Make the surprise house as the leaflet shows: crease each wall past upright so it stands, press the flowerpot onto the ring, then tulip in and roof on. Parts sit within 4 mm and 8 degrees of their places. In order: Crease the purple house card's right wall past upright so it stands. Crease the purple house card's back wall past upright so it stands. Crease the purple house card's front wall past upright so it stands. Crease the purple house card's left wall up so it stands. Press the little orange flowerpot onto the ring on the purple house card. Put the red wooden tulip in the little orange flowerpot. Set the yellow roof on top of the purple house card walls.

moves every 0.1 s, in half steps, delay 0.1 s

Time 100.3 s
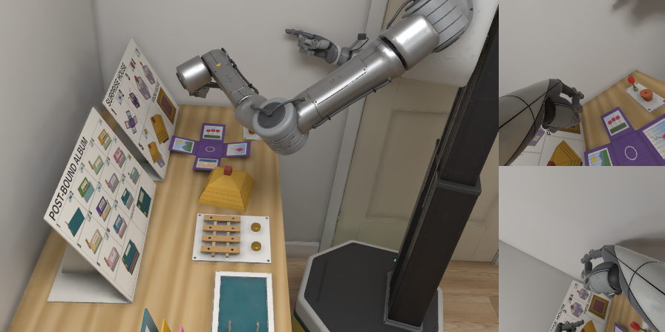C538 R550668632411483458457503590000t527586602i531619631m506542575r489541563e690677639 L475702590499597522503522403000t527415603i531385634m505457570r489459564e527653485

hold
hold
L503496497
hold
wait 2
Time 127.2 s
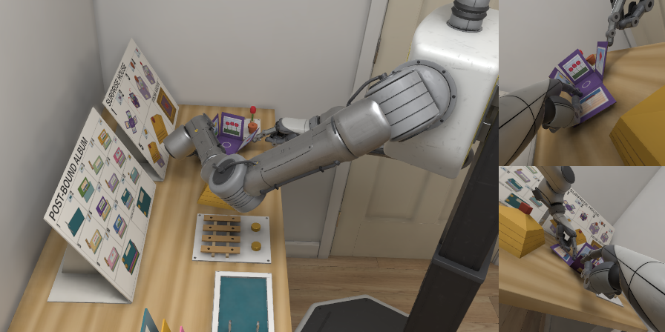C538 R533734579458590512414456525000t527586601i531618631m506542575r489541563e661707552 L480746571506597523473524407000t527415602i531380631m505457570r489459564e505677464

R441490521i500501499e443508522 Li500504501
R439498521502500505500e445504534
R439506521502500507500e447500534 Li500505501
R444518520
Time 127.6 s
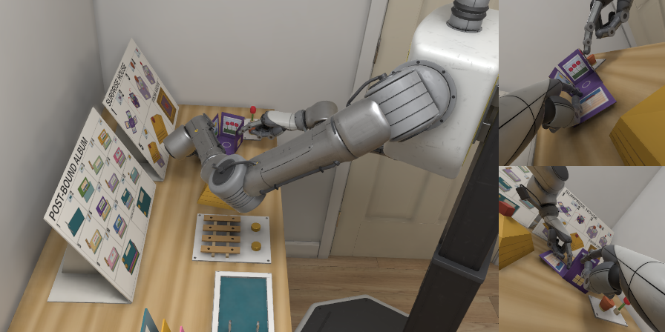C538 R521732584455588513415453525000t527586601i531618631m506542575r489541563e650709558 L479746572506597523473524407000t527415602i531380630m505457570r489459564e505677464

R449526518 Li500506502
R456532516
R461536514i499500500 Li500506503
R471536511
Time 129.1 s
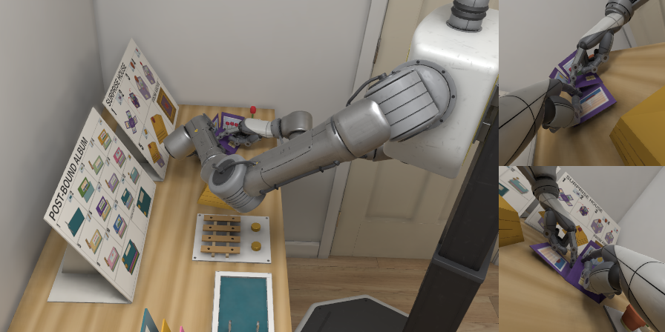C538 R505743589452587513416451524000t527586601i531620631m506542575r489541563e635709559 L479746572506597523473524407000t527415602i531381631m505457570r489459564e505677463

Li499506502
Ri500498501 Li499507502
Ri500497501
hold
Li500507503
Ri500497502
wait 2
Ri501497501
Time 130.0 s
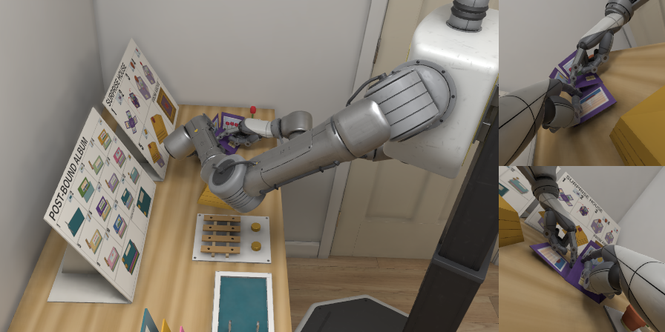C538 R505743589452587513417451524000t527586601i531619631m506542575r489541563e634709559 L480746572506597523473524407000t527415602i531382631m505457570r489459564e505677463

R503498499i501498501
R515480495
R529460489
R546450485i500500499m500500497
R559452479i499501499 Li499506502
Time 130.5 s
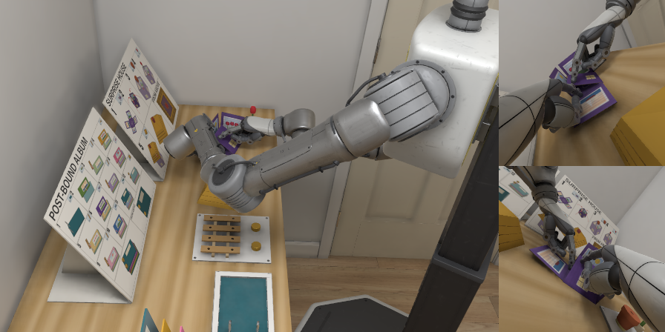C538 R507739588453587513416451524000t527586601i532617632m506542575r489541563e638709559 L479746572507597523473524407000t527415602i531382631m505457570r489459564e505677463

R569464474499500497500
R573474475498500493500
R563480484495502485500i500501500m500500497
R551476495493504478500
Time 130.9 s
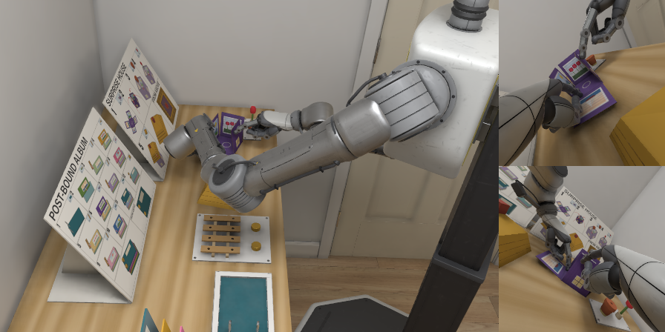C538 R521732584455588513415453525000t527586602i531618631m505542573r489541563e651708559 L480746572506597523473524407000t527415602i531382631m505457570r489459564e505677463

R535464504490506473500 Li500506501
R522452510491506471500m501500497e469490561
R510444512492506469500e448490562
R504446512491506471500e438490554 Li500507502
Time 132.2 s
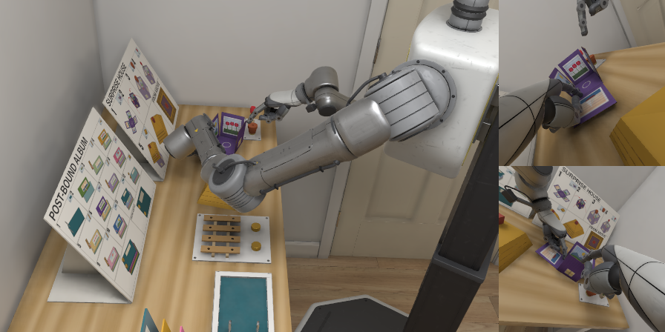C538 R531718585483598506408482534000t527585602i531619631m506543571r489541563e644705574 L480746572506597523473524407000t527415602i531382631m505457570r489459564e505677463

Li500506503
hold
hold
Rt499498503m500500499 Li500505502
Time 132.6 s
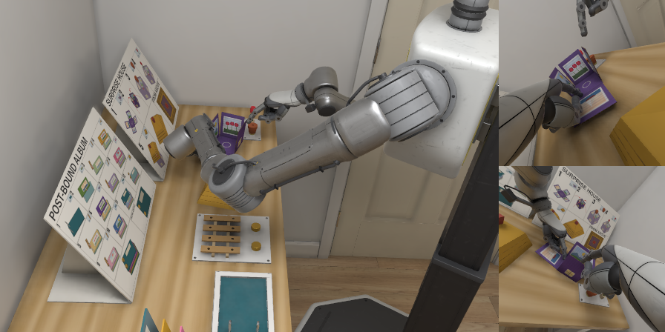C538 R530718585483598506408482534000t527585602i531619631m506543571r489541563e643705574 L480746572506597523473524407000t527415602i531381632m505457570r489459564e505677463

Rt496485516i498498501m500499511
Rt489451533i496496503m500511541r500501503 Li500504501
Rt485422530i495494503m501545560r500501505
Rt487430515m502568549r500501505
Rt492450499m501557521r500502505 Li499506502
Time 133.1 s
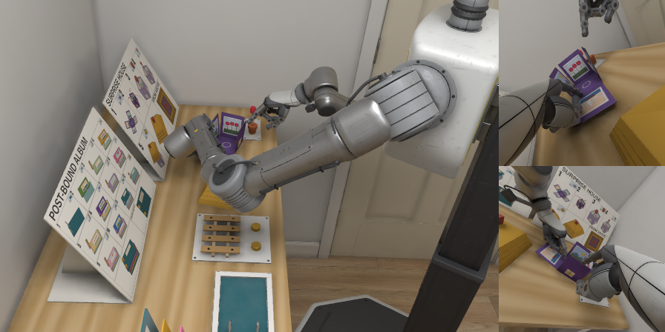C538 R530718585483598506408482534028t517541634i527616634m506554614r489542566e644705574 L479746571506597523473524407000t527415602i531381631m505457570r489459564e505677463

Rt496476496m500530503
hold
Li500507502
R499498502t501504500i500501499m500496499
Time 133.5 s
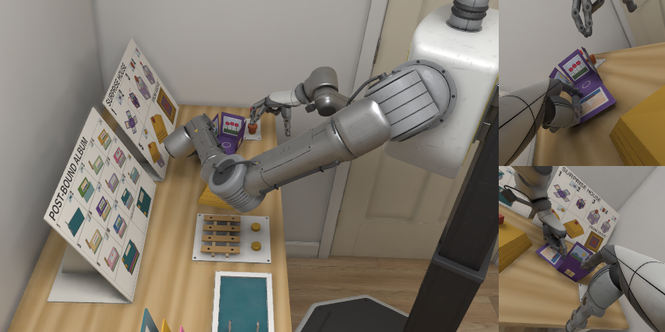C538 R530718585483598506408482534102t509491633i525608636m507612636r489543571e644705574 L480746572506597523473524407000t527415602i531381631m505457570r489459564e505677463

R494498504t501508500i500498499m500492499
R489496507499500497500t502510500i500495499m500489500
R487496506t502510500i500494498m500489500
R487496506t502510500i501493499m500489500
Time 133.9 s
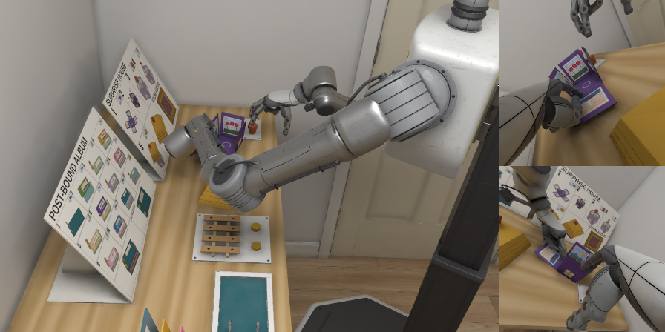C538 R529718586484599506407483534089t510499634i525604636m507604635r489544571e642705575 L480746572506597523473524407000t527415602i531382631m505457570r489459564e505677463

R487496506t502510500i501492500m500489500
R484494509499500497500t502511500i500490500m500489500
R478494513t502511500i500489500m500489500
R473492516499498496500t502511500i500489500m500489500
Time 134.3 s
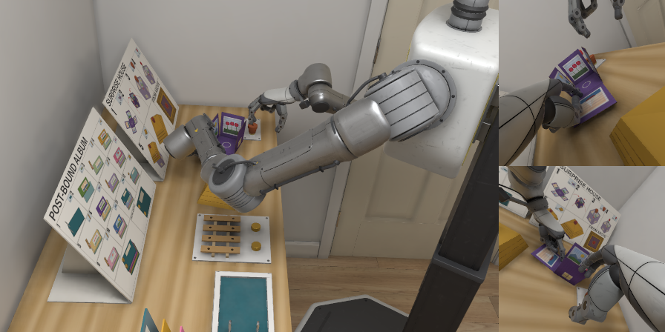C538 R526718588485599505407484534064t512511634i526594635m507590635r489544571e638704577 L480746572506597523473524407000t527415602i531382631m505457570r489459564e505677463

R473494516499498496500t502510500i500490500m500490500
R473492516499500496500t501508500i500490500m500490500 Li499506502
R473494516499500497500t501508500i500489500m500489500
R474494514499500497500t501508501i500489500m500490500
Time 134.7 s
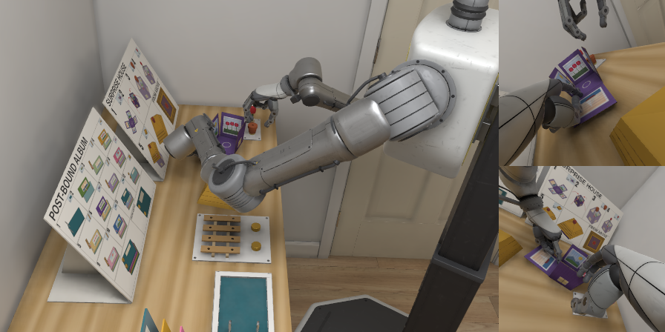C538 R520717591488599504406488533038t514524634i526580635m507576635r489544571e631703580 L480746572506597523473524407000t527415602i531382631m505457570r489459564e505677463

R476498513499500497500t501508501i500489500m500495500
R479502512t500502500i500495500m500497500
R481504512t501503500i500496500
R481504510500500500500t500503499i500499500
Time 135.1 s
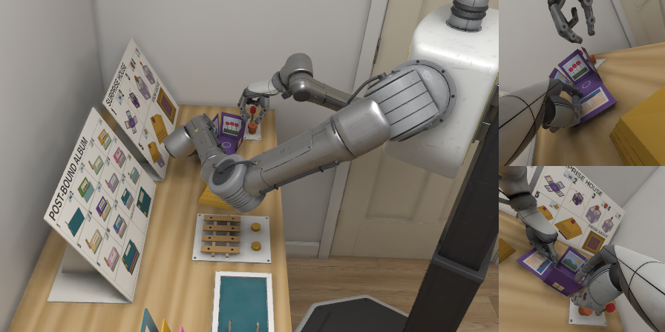C538 R515716594490599503406490533018t516532635i526567635m507567635r489544571e625701583 L480746572506597523473524407000t527415602i531381631m505457570r489459564e505677463

R480504510499500497500t501511497i499495498m500496498r500500498
R485504507t500502500i500499500m500499500r500500501
R492508504t500503499i500498499m500498499r501500500 Li500506503
R498508499t500508498i499495499m500496499r500500498
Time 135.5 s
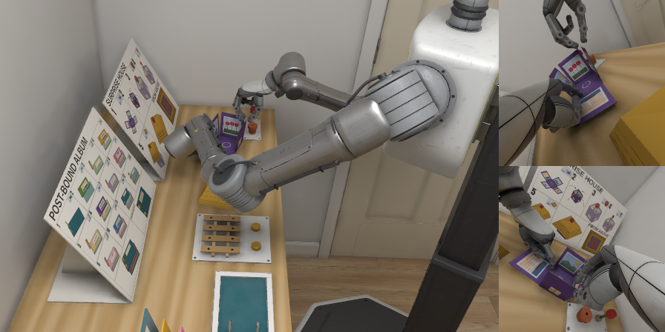C538 R511718597492600502406491533008t517539633i525564634m507564634r489544570e622700584 L480746572506597523473524407000t527415602i531381631m505457570r489459564e505677463

R501510498t500499500i500501500m500501500r500500501
R500512500t499495501i500503501m500503501r500500501 Li500505502
R500512500t499493502 Li500506502
R500508500
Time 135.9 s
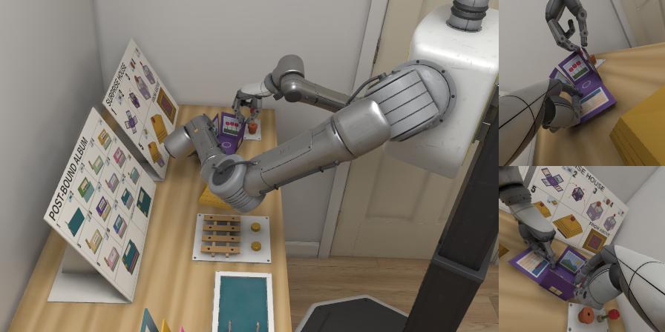C538 R511720597492600503406491533009t517539633i525564635m507564634r489543571e622700584 L479746571506597523473524407000t527415602i531381632m505457570r489459564e505677463

hold
Li500505501
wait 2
Li499505502
hold
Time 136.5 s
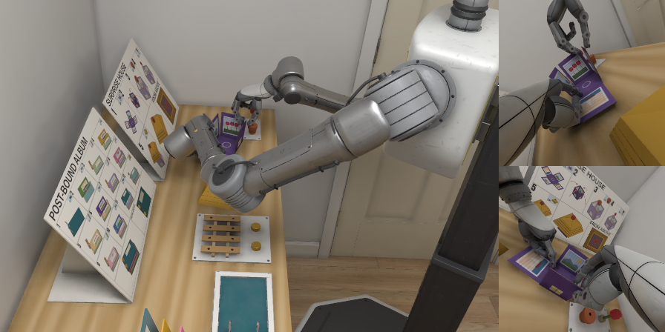C538 R511721597491600503406491533014t516536634i525565635m507566635r490544571e622700583 L480746572506597523473524407000t527415602i531381631m505457570r489459564e505677463

R503498499 Li499506502
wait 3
Rt500503500i500498500m500497500
Rt501504500i500496500m500496500
Rt501504500m500496500
Rt501504500i500496500m500496500
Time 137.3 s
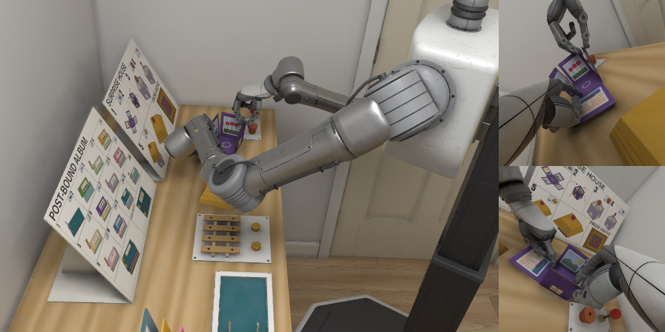C538 R511721597492600503406491533008t517538634i525563635m507563635r490544571e622700583 L480746572506597523473524407000t527415602i531381631m505457570r489459564e505677463

Ri500496500m500496500
Rt500503500i500496500m500496500
Rt501503500i500495500m500496500
Rt501504500m500496500
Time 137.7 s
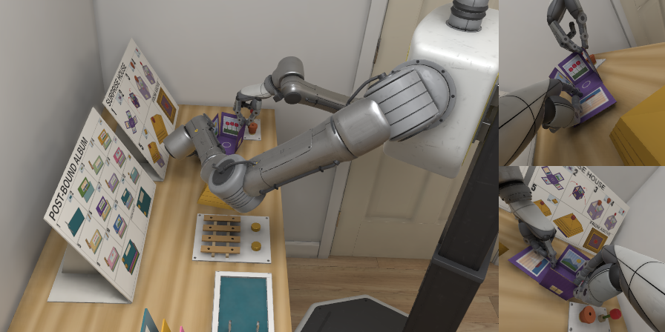C538 R511721597492600503406491533000t517542634i525558635m507558635r490544571e622700583 L480746572506597523473524407000t527415602i531381631m505457570r489459564e505677463

Rt500503499i500499499m500499499 Li500506503
Rt501509497i499498498m500498498r500500498
Rt501514494i498495497m499495496r500500497
Rt501513495r500500497 Li500505502
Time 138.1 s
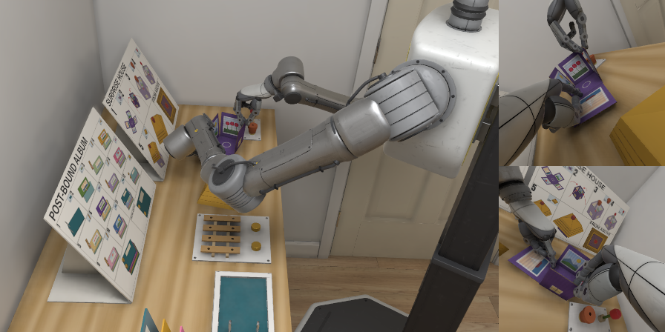C538 R511721597492600503406491533000t517543634i526557635m507558635r490544570e622700583 L479746572506597523473524407000t527415602i531381631m505457570r489459564e505677463

Rt501512496i499493498m499493497r500500497 Li500506502
Rt501512496r500500497
Rt501512496r500500497
Rt501512495m500494497r500500497 Li500506501
Rt501513495r500501497 L503504497
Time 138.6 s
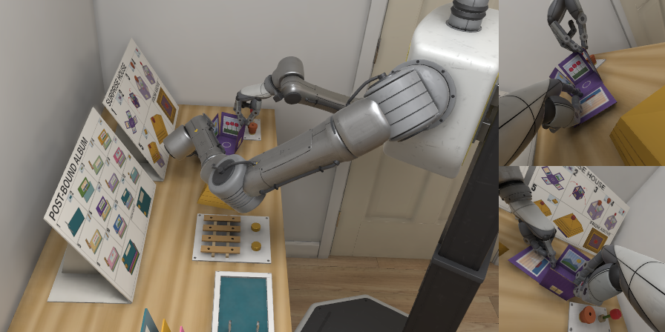C538 R511721597491600503406491533000t517543634i526556635m506557635r490544566e622700583 L479746572506597523473524407000t527415602i531381631m505457570r489459564e505677463

Rt501513495r500501497 L503502497
R498498499t501513496 L499500497i499505502
R492498499t501513496r499501498 L492500497i499506502
R481498500t501513495 L482500498i499505502
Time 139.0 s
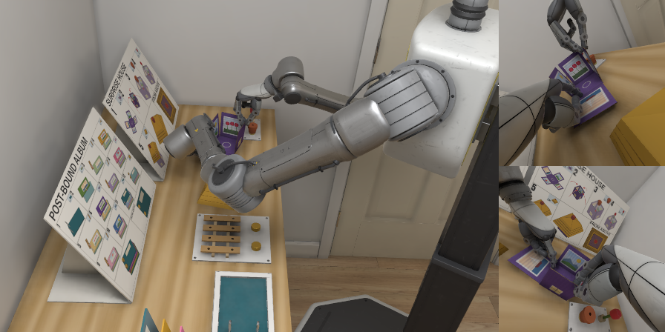C538 R511721597492600503406491533000t517543634i526556635m507557635r490545562e622700583 L479746572506597523473524407000t527415602i531382631m505457570r489459564e505677463

R472498501t501513495r499501499 L469500497
R463498502t501512495r500501499 L462502499
R463500504t501512495 L460502500
R465498502t501512495 L464502500
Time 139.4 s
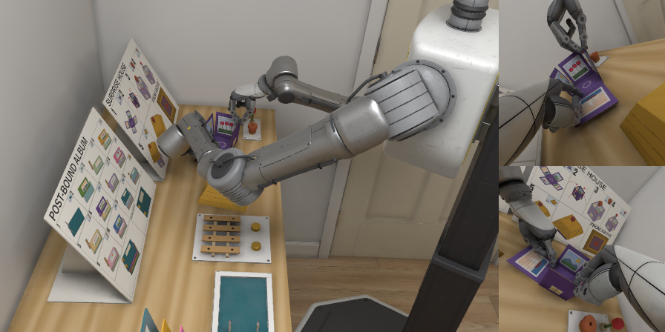C538 R505721597492600502406491533000t517544634i526556635m507557635r489546561e617699583 L474746572506597523473524407000t527415602i532382631m505457570r489459564e504674467

R474498501t501513496 L470500500i498504502
R484498498t501513496m500495498 L483494500497498501500
R494500500t501513496 L495484502497496501500
Rt501513495 L501474490i498504501
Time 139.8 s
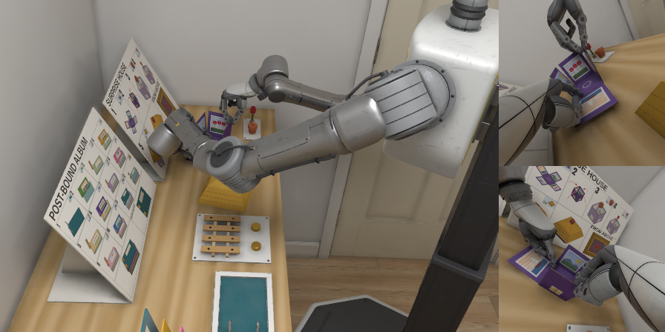C538 R499721598492600502406491533000t517543634i526556635m507557635r489546560e611698583 L468746573507597523473524407000t527415602i532382632m505457570r489459564e504671473

R503500499t500512495 L504466465502500501500i499501500
Rt501512495 L504472436504502499500i501497499
Rt500512495 L506482411505502498500i501496498
Rt501512495 L509494403505504498500i501497499
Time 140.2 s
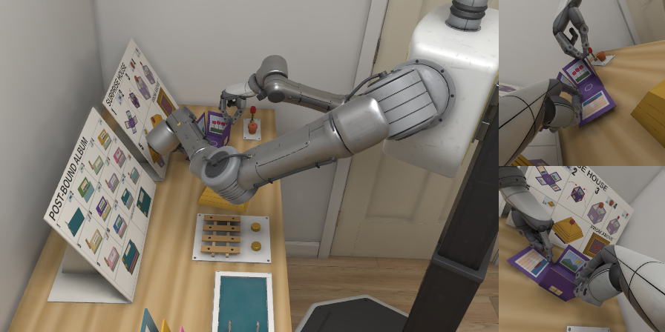C538 R499721598491600502406491533000t517543634i526556635m507557635r489546560e611698583 L468740567506597523473524407000t527415602i530385632m505457570r489459564e501672461

Rt501513496 L512502409506504496500
Rt501513496 L512506426506504496500e505508434
Rt501513496 L510506442505502498500e503504450
Rt501513495 L505502463
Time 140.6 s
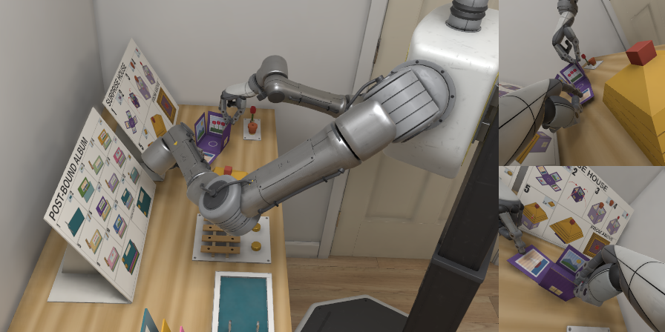C538 R499721598492600503406491533000t517543634i526556635m507557635r489546560e611698583 L470740549508596527472528408000t527415602i531382631m505457570r489459564e502675442

Rt501512495
Rt501512495 L501498496
Rt501512495
Rt501512496
